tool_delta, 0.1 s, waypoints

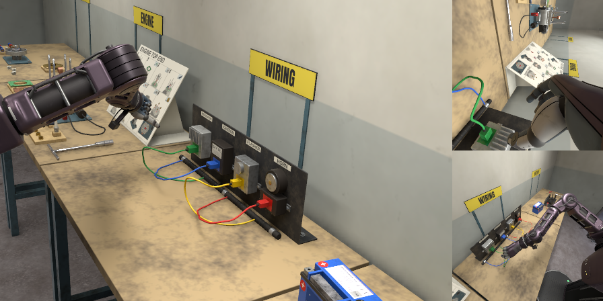R -184 503 1457, 67 64 38, -50 0 87, 36, tips 13 6 105, 13 73 105, 5 37 62, -8 33 55, -18 33 50. Base. Camera 1468, 2 37 93, 100 -6 0

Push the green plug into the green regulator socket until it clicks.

done
